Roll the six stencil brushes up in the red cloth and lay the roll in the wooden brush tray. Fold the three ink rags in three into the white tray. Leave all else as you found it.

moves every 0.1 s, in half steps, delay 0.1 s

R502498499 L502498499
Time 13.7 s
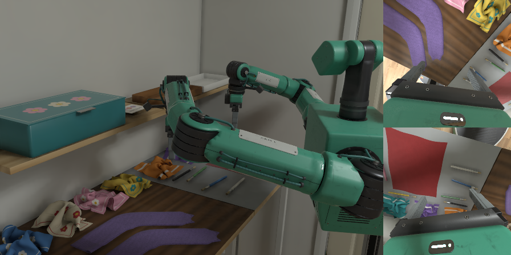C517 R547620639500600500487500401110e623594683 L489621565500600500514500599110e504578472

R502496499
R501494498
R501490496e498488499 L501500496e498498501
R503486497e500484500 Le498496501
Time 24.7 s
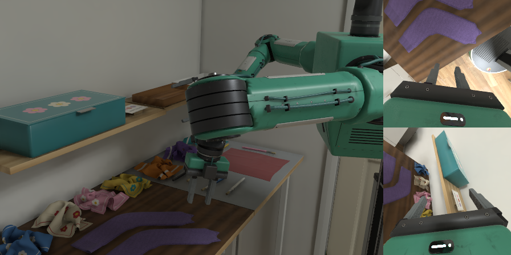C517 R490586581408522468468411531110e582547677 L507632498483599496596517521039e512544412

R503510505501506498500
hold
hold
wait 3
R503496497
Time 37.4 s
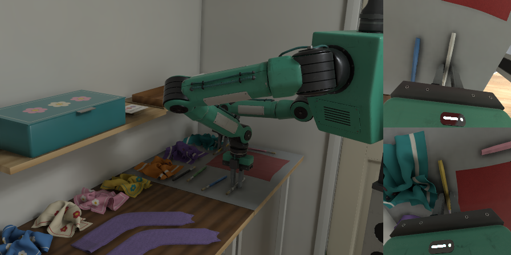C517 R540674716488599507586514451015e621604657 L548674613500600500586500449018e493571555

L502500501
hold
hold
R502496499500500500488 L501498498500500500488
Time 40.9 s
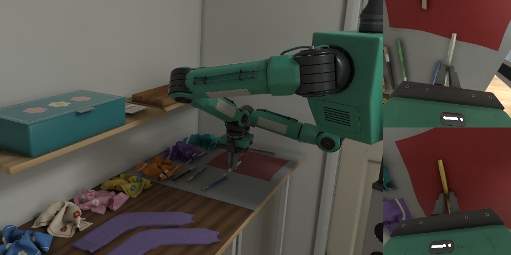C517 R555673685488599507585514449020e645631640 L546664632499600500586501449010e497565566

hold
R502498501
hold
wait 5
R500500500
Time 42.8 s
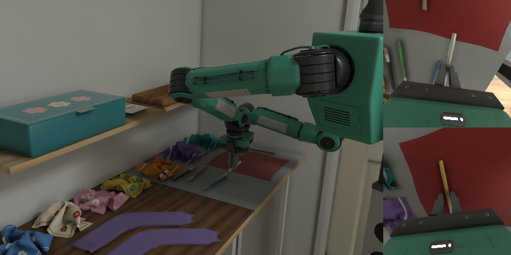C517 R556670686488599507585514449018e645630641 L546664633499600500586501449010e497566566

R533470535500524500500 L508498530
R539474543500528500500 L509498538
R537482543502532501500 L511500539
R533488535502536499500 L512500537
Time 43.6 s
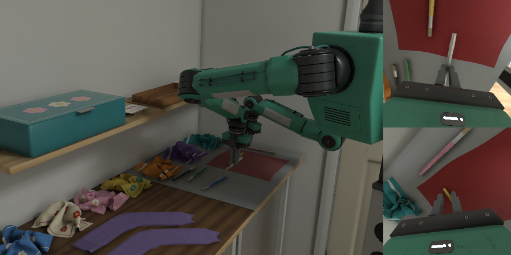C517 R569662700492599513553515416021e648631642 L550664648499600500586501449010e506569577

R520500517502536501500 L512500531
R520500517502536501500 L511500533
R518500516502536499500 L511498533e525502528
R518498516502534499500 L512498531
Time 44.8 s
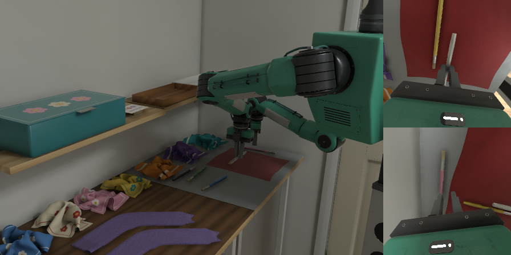C517 R581664711504599516480517404021e645631639 L557665669500600500586500449010e521573591

R518508510500524500500 L512510537
R517510507502520501500 L512512537
R515510505502516501500 L511512533e548512527
R511508503500514500500 L509512526
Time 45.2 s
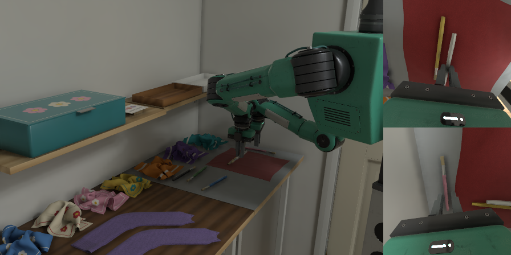C517 R585666714507598516461518410021e644631639 L560669679500600500586500450010e532577598

R508508502500510500500 L506514516
R504508501 L503516509
R502506501 L503512505
R502504499 L502508501
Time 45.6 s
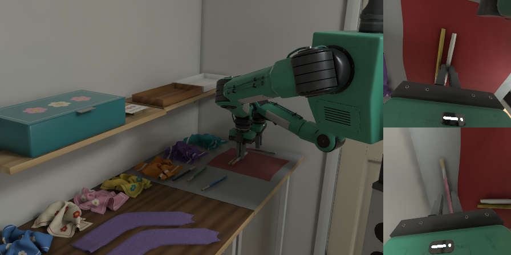C517 R586669715508598515456517412021e644631639 L561672682500600500586500449010e537579600

R501502498 L502506499
L502504499500500500510
R501498498 L501500498500500500506
R501498498
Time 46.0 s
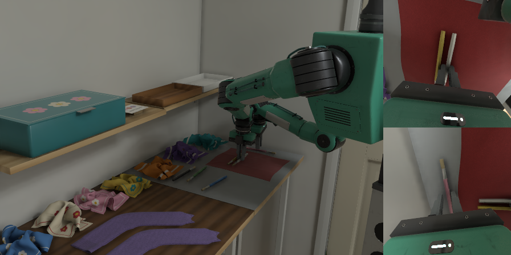C517 R586670715508598515456517412021e644631639 L562674683499600500586500449013e539580600

hold
hold
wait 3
R499496498 L499498496
hold
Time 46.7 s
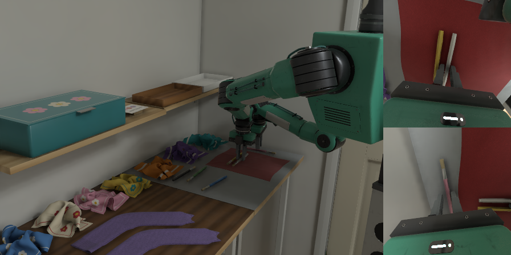C517 R586670715508598515456517412021e644631639 L562674683499600500586500450016e539580600

hold
hold
L499492496
L499488496
L499482496
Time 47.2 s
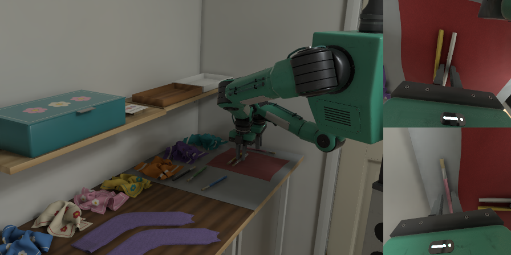C517 R586670715508598515456517412021e644631639 L561673683499600500586501450016e538580600

L498476491500500500504
R499500496 L490472478
R499502496 L482472463500500500505
R499502498500502500500 L474474448e440476469
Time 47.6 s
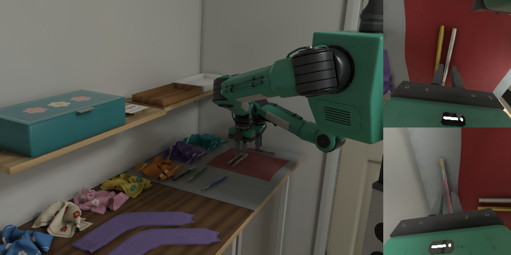C517 R586670715508598515456517412021e644631638 L559668679499600500586501450025e530576597

R501502498 L467478436e432474461
R501502498 L464482426500502500500e431480452
R501504498502500501500 L462488424501504498503e433482446
R501502498 L463494422499506498500
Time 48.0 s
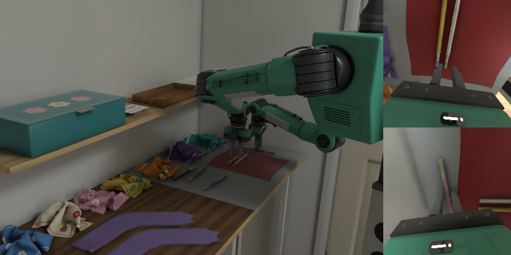C517 R586671715508598516455518412021e644631638 L552664664499600501586501448028e514570587

R501504496 L461498421498506499500
R501502498 L461498423500506500500
R501502498 L463500422498506499500
R501502498 L463500422498506499500e457486443
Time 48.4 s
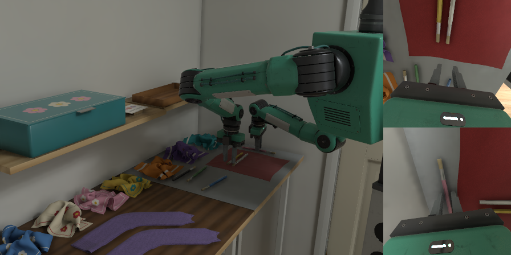C517 R586672715508598516455518412021e644631638 L543664647500600500583500444028e502568573

R501502498 L463500422500508500500e459484442
R502502499 L463500422500508500500e462488438
R502502499 L464502424498506499500e467494438
R501502498 L468504434498504499500e473494446
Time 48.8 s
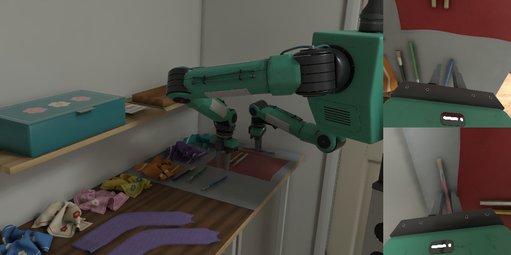C517 R586673715508598516455518412021e645631638 L535664633500600500580500440028e495565563

R500502500500500500495 L472510441500504500500
R502502501 L478514456500504500500
R502500499500500500497 L485516466
R502500499 L490518478
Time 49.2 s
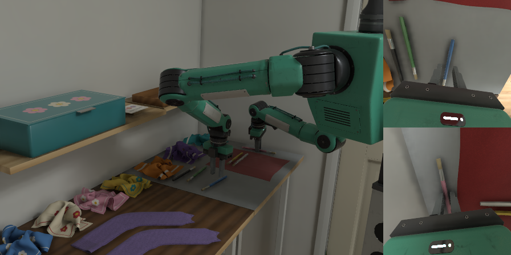C517 R586674715508598516455518412013e645632638 L529668621500600500578500438028e490565550

L494520486
L498518491
L499516496
L501514498
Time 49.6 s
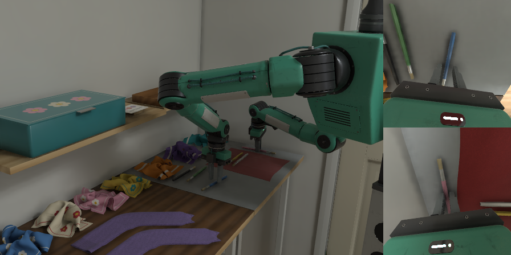C517 R586674715508598516455518412013e645632638 L528672619500600500578500438028e490567549

L502512499
L502506499
L501502498
hold
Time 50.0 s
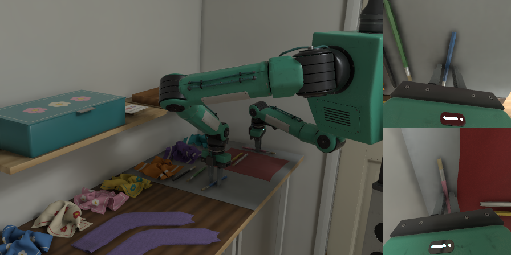C517 R586674715508598516455518412013e644632638 L528674618500600500578500438028e490568549

R501500498500500500487 L502500501500500500472
L502500501
hold
hold
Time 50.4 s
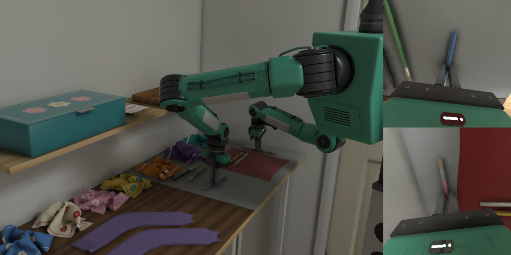C517 R586674715508598516455518412010e644631638 L528674619500600500578500438010e490569549

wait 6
L502498501
hold
hold
L502500499
hold
R502498501 L502498499
R502494499 L502496499
R501490498 L502492499
R499482498 L502484499
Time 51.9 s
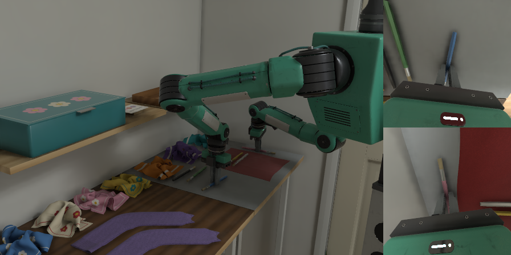C517 R586674715508598515455518412010e644631638 L528674619500600500578500438010e490568549

R499476496 L502478501
R498472491500498500500 L501474502e498482506
R494470486500494500500 L505472506
R488472478500486500500 L507472511
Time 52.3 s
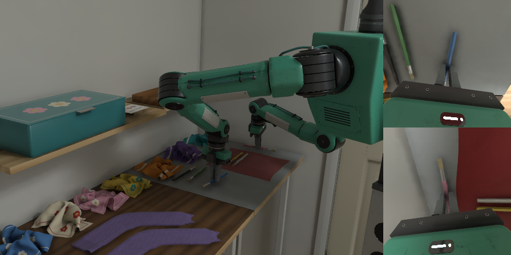C517 R586669714508598516456518412010e644631638 L528670619500600500578500438010e489566549

R483476472500480500500 L506474514
R480482469499474502500 L507478517
R479488466499470502500 L507484517500498500500
R480494469500468500500 L507488517500496500500
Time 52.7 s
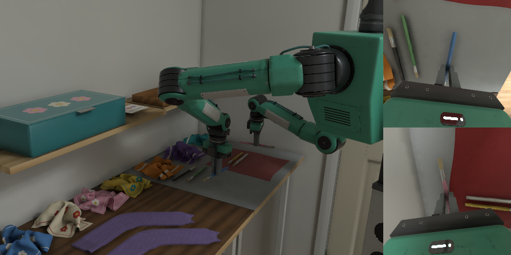C517 R582664708505598517469518407010e644632636 L529665622500600500578500438010e490563551

R480496475498466499500 L506492514500496500500
R481496480498466499500 L505496512500496500500
R483498480500468500500 L505498510500496500500
R483500480499468502500e502502499 L505498510500496500500
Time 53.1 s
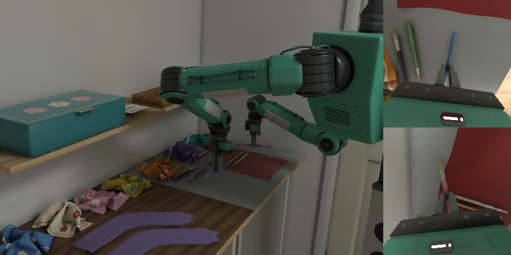C517 R576664702501598517497517402010e647633636 L530664626500600500580499441010e491563554

R483498480499466502500e501502498 L503496509502496501500
R482498478500466500500e503500503 L503496509501496502500
R484498478500468500500 L505496510499496502500
R483498480500468500500 L505496512500494500500
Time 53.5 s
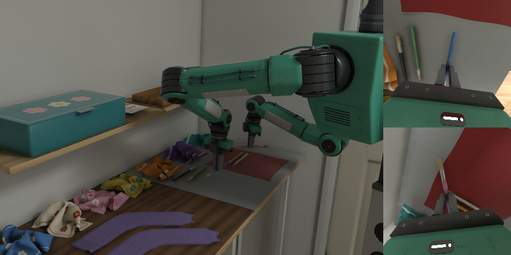C517 R573664698497598517519517403010e647634636 L531663628500600500582500443010e491563555

R483498480500466500500 L505498510
R482498478499466502500 L505498510500496500500
R482498478499466502500 L505496510500496500500
R483500480500468500500 L505496510500496500500
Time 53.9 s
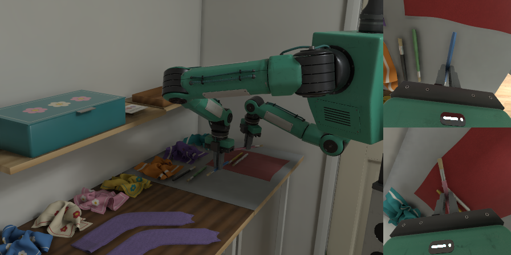C517 R568664693492598515545518413010e649633637 L532663631500600500584500446010e493564558

R481500480500468500500 L505498510500496500500
R481502480500466500500 L503498509500496500500
R481504480500466500500 L503498509
R481506480498468501500 L504498507500498500500
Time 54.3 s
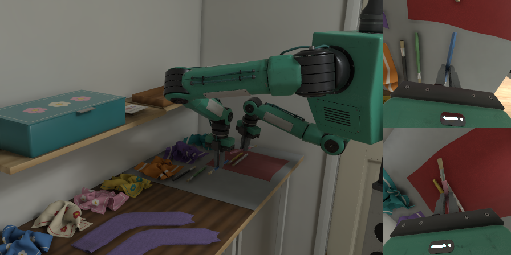C517 R564664689489598514564518425010e650633639 L532663633500600500586500448010e493564559

R479510481498468501500 L504498507
R482512484500472500500 L504496507
R486512485500476500500 L505496506
R491512489500482500500 L505498504
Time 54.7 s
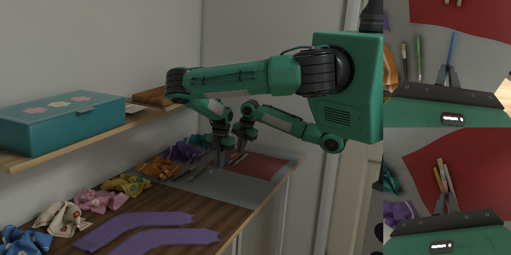C517 R559667685486599509581517444010e649632641 L533663635500600500586500449010e494565561

R494514492500490500500 L503498503
R497512497
R501510498499498502500
R502506499
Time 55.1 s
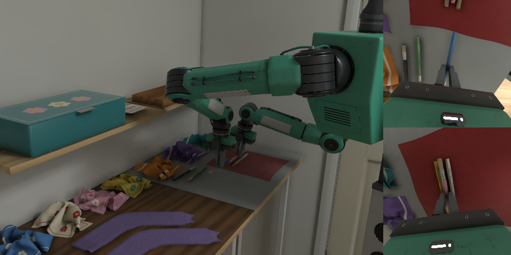C517 R557670684485599508585517449010e649632641 L533663636500600500586500449010e495565562

R502504499502500501500
hold
hold
hold
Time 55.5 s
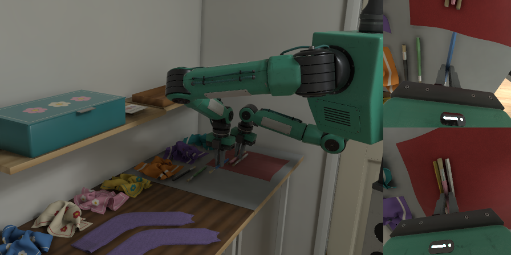C517 R557671684485598509585518450010e650632640 L533663636500600500586500449010e495565562

hold
hold
R502498501
hold
hold
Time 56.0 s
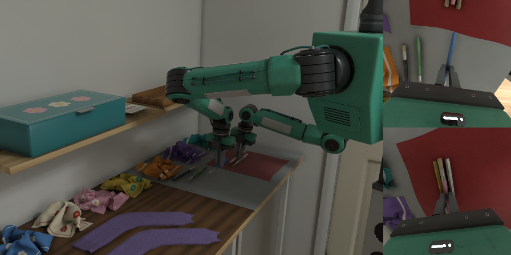C517 R557671684485598509585518450010e650632640 L533663636500600500586500449010e495565562

R502498499
hold
hold
R502500499500500500510
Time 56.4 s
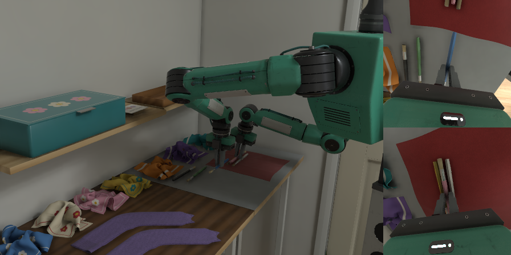C517 R558671684485598509585518450010e650632640 L533663636500600500586500449010e495565562

R502500499500500500507
R502500499
R502502499
hold
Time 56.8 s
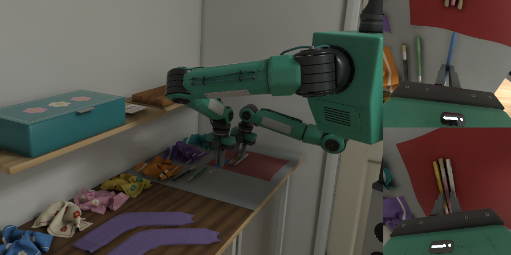C517 R558671684485598509585518450017e650632640 L533663636500600500586500449010e495565562

hold
R502498499
R502492499
R503484497e493498496
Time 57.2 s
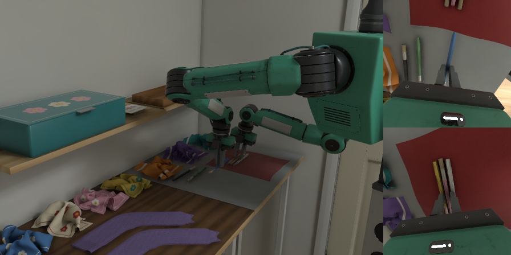C517 R558671684485598509585517450017e650632640 L533663636500600500586500449010e495565562

R507476498 L502498501
R517472499 L505498506
R529468502 L508498515
R544468507 L513498527e516500530
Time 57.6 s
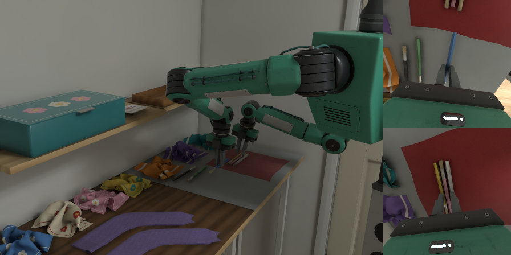C517 R561665684485598509585518450017e652633640 L534663637500600500586500449010e495565563

R557470513 L518498537
R569472515 L522496546
R574474512501500502500 L526498552
R573476507505500510500 L526498558
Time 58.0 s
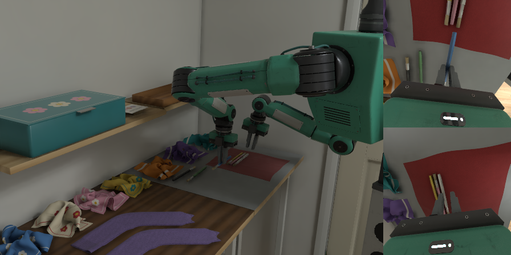C517 R575659687484598510584519450017e663634642 L538663647500600499586499449010e501566572

R572482503508500515500e577518481 L529498563
R570486498511500518500 L532498566502500501500
R561488493513498521500 L534498567
R548490494511498518500 L531500564e555512554
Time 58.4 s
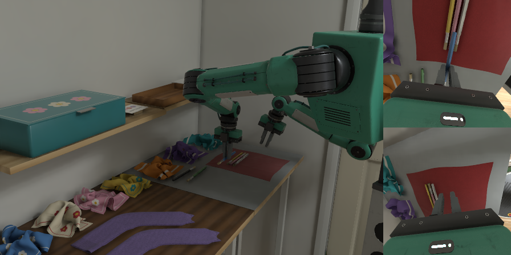C517 R590656687470594517581534453017e682638636 L545663662500600500586500449010e511570583

R537492495509500513500 L530502559e557508555
R522496496504500507500 L526504552e552514543
R509498497503500505500 L526506545e551516538
L523508542e552518535
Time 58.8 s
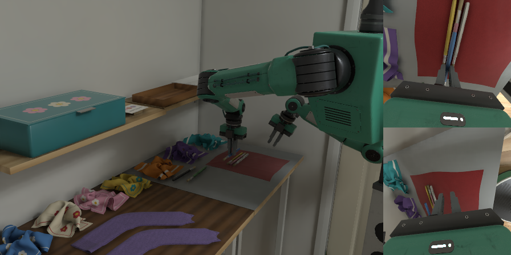C517 R595655687464591521578542454017e691639632 L551664674500600500586500449010e522572593

L523508540
L523506536
L520508531
L516510524
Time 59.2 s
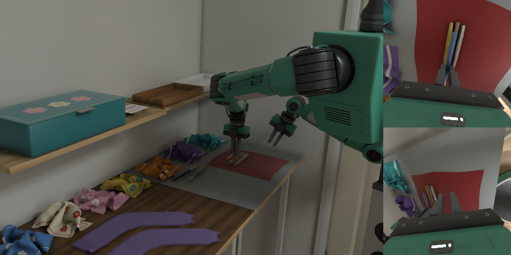C517 R596655687463591521578542454017e691639632 L556666683500600500586500449010e533575599

L510510516
L504510507
L502510501
L501506498
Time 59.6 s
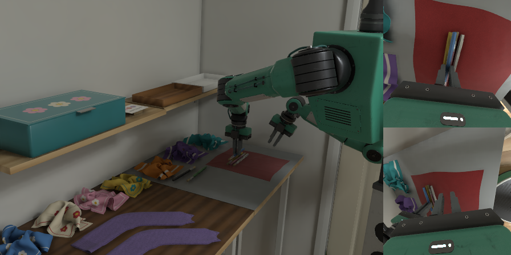C517 R595655687463591521578542454017e691639632 L558669686500600500586500449010e538578601

L501502498
hold
L501498496
L499498496
